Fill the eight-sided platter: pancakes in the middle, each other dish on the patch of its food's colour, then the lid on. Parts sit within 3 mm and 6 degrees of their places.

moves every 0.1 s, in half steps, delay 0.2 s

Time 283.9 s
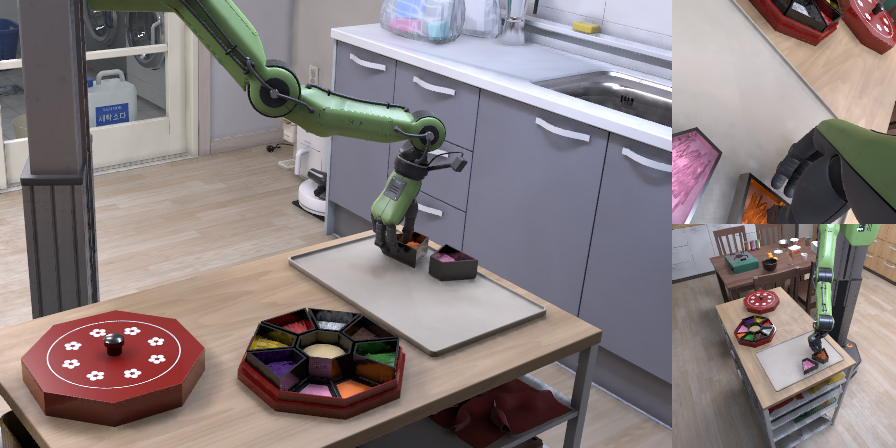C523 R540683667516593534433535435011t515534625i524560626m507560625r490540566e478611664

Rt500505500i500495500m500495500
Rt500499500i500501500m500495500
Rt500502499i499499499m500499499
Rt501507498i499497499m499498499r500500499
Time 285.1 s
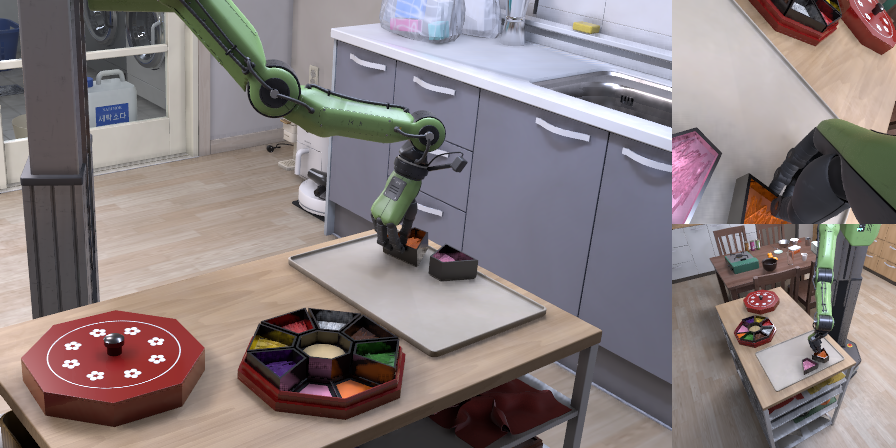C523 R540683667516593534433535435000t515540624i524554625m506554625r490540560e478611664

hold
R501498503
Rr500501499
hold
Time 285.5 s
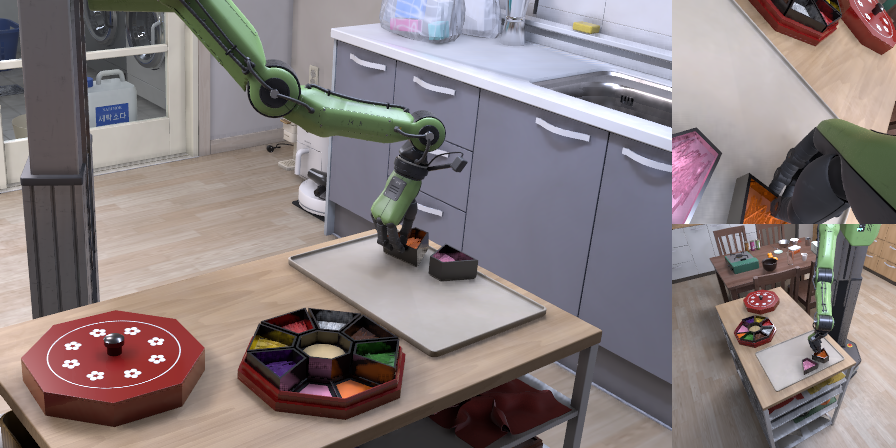C523 R540683667516593534433535435000t515540624i524554625m507554625r490541557e478611664

hold
R499486502r500501499
R499472502
R500456500
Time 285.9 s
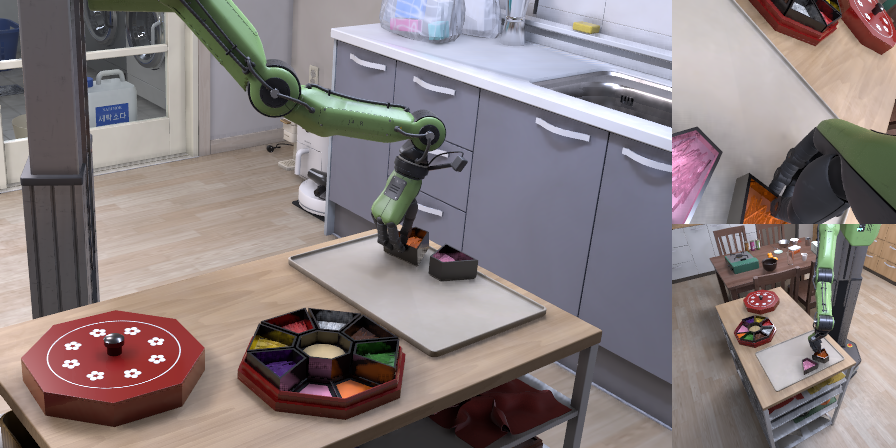C523 R540683667516593534433535435000t515540624i524554625m507554625r490542556e478611664

R499448497498500499500
R499446491497498501500
R497454480497496503500
R496468451496492505500
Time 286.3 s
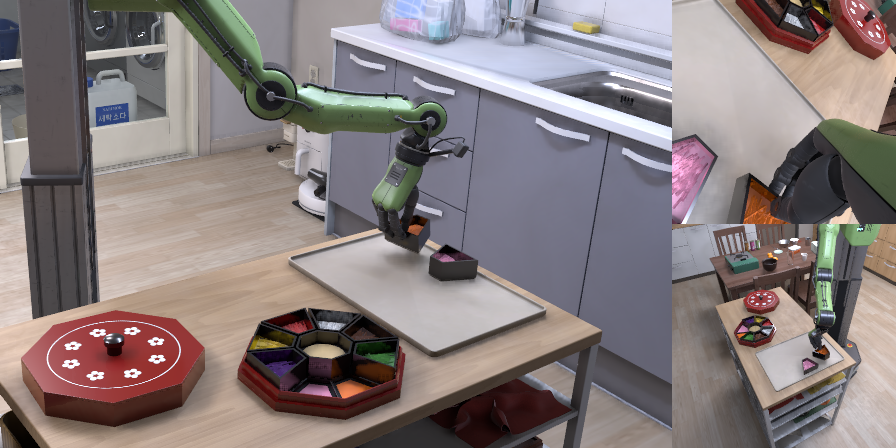C523 R540674666516593533433535434000t515540624i524554625m507554625r490543556e476613663

R492484422493486506500
R492486394493480508500
R493480375492476510500
R496468367493470508500
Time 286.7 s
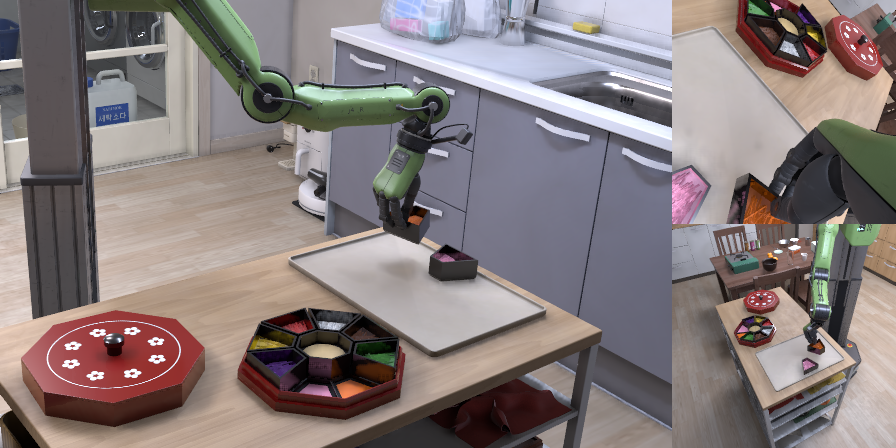C523 R538668654510595531437530428000t515540624i524554625m507554625r490543556e476612654

R501460371494464504500
R512448378496454500500
R523438387496444499500
R537428407499434497500
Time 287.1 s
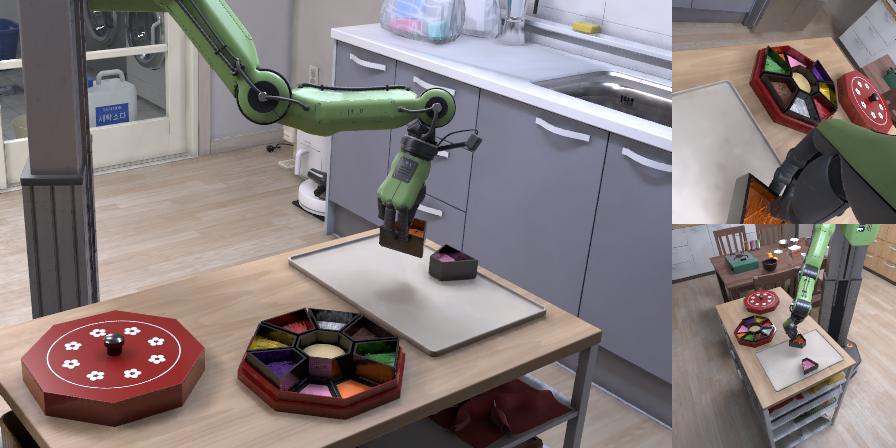C523 R538661628499596527454524414000t515540624i524554625m507554625r490543556e476608639

R548428428498428499500
R557428454501426498500
R563430476499426497500
R569432495499428497500
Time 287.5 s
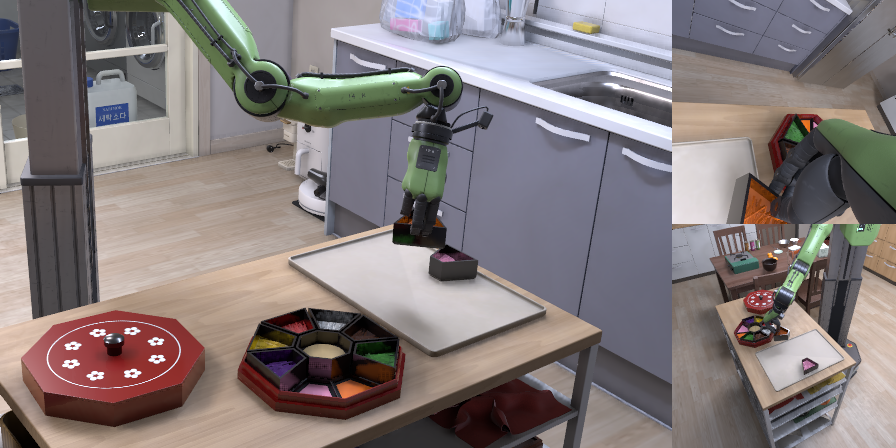C523 R545647609487596523499523403000t515540624i524554625m507554625r490543556e478601630

R572432507499428497500
R577432522499426497500
R579432533496426499500
R578432542495430496500
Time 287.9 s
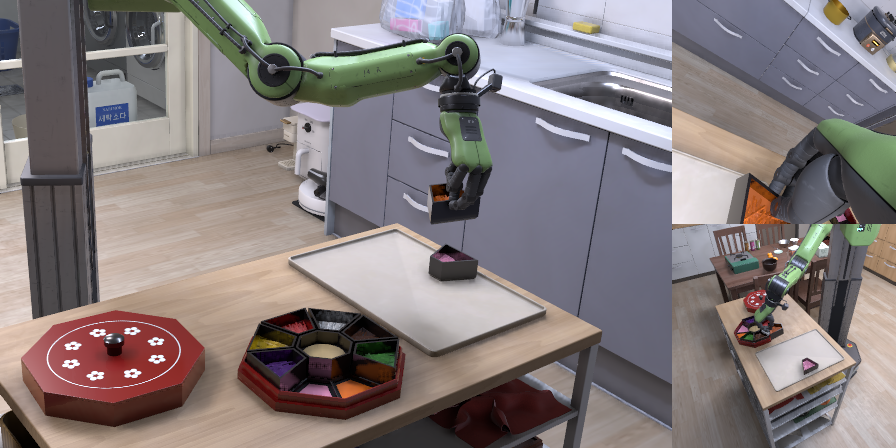C523 R560633608479597514547522415000t515540624i524554625m507554625r490543556e486593632

R574436542493436495500
R557448535493450495500
R535464525495468496500
R516484513497484497500
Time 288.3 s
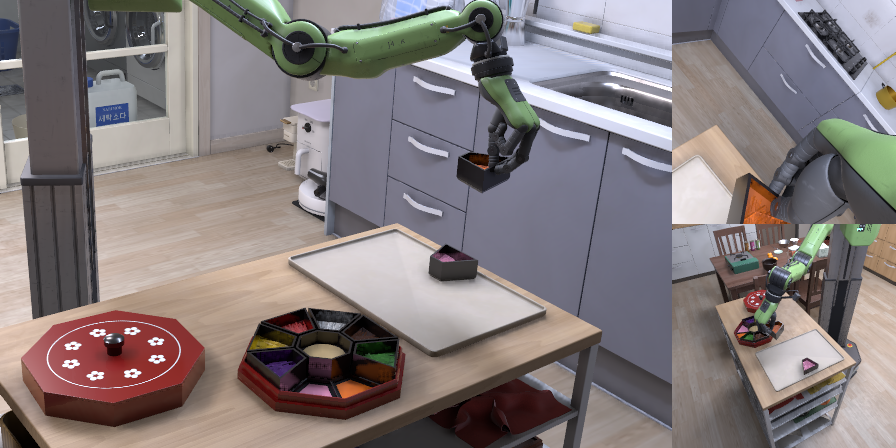C523 R575620615478598499582518446000t515540624i524554625m507554625r490543556e495583638

R507494505
hold
hold
hold
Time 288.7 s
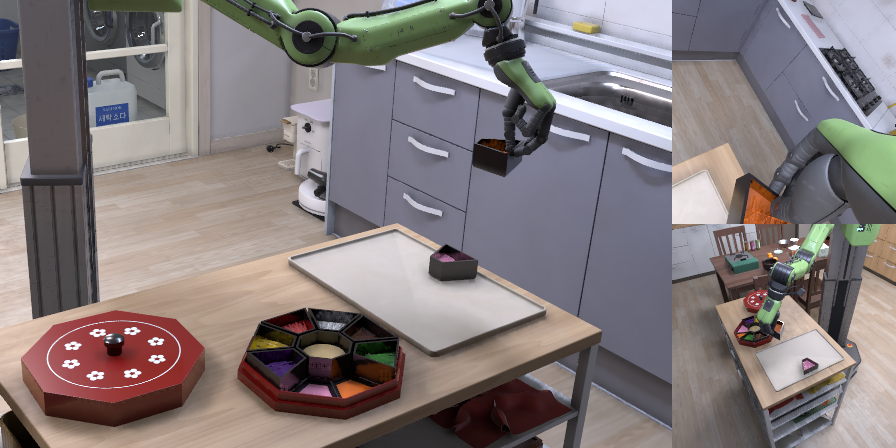C523 R578616617480598495588516455000t515540624i524554625m507554625r490543556e496582639

B500500492
B500500478
R499500497 B500500461
R498500495 B500500446
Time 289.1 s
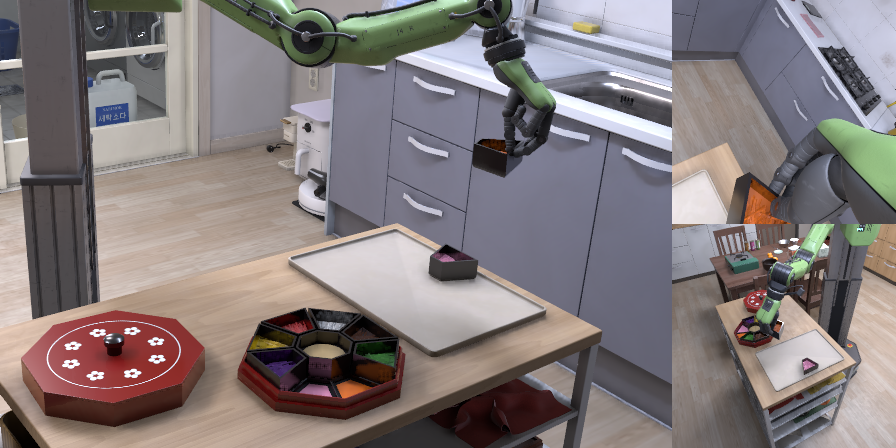C523 R578616615480598495587516453000t515540624i524554625m507554625r490543556e495582638

R496498494 B500500435
R497498497 B500500428
B500500426
R499498502502500501500 B500500427
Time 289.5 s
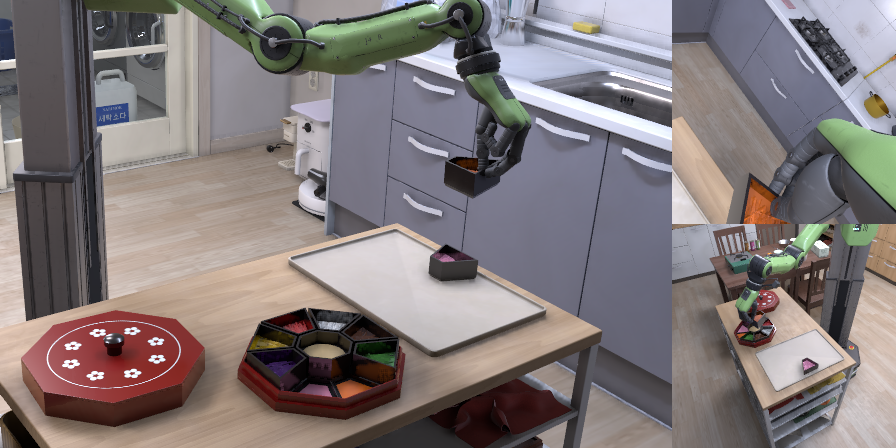C523 R558617583479598499577516438000t515540624i524554625m507554625r490543556e481582621

B500500432
R499498502500500500500t500508498i499494498 B500500440
B500500453
R501500503 B500500467
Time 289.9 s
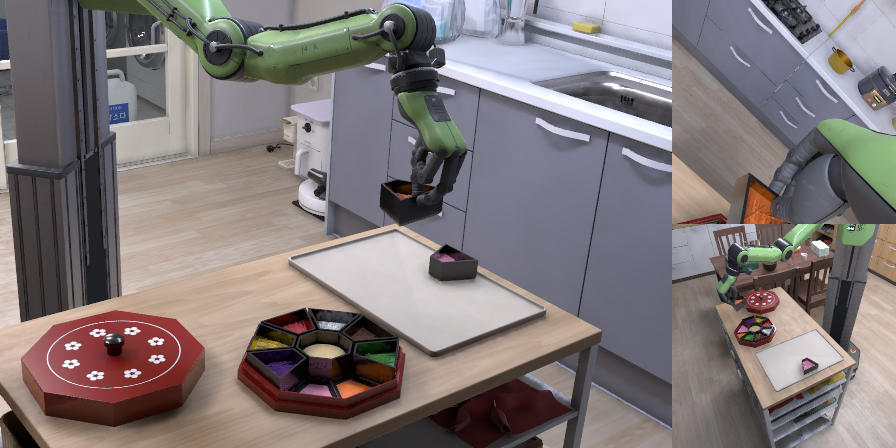C523 R531616554479598504563516424000t515539624i524554625m507554625r490543556e463582606

R503500503 B500500484
R504500506
hold
hold
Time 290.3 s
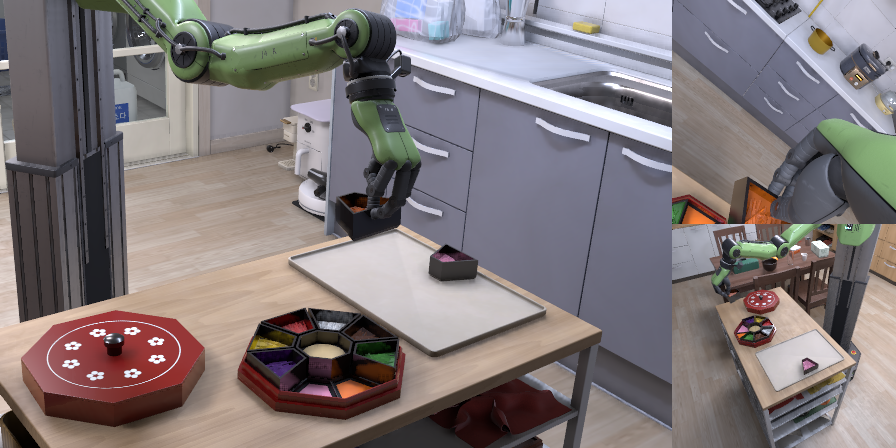C523 R522616546480598505558516420000t514539625i524553625m507554625r490543556e457582602

R498498499
hold
hold
hold
